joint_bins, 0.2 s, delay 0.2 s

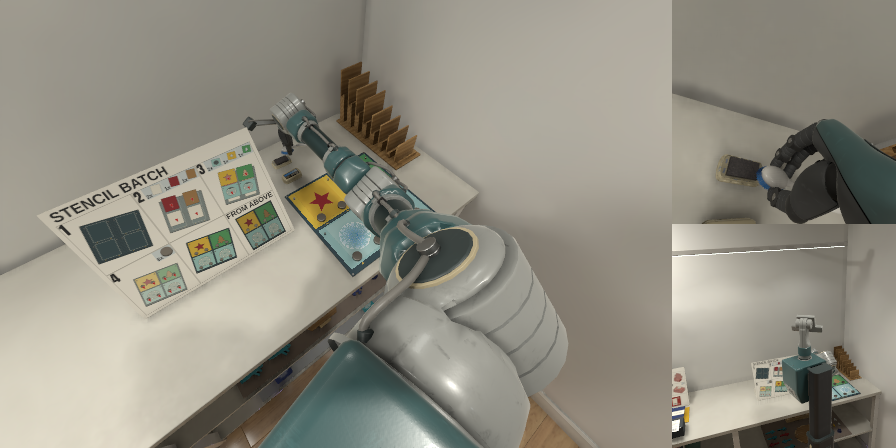R joints 39 34 -11 56 16 -61 29, 664 -474 70, 1 -1 -100, 81 -58 1, 15, tips 15 28 124, 25 59 126, 6 58 125, -10 43 56, -22 42 51. Torso joints 764. Base. Head -49 57. Camera 101 -57 672, 35 -41 -84, -76 -66 0

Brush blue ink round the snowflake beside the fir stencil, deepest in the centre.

84 147 149 166 152 128 121 0 128 129 127 128 127 127 128 128 128 128 128 128 128 128 128 128 128 128 128 128 128
